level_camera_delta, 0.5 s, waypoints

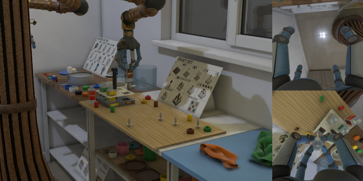R -44 462 2311, 0 100 0, -39 0 92, 36, tips 0 -28 178, 28 0 177, 0 27 178, -28 0 177. L -772 389 2687, 0 100 0, 94 0 -33, 195, tips 0 110 179, 110 0 179, 0 -110 179, -110 0 179. Base. Camera 698, 0 25 97, 100 0 0

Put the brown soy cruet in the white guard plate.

R482543521500487500485t500514493i480500489m500479489r520500490 L500500500 B500500500
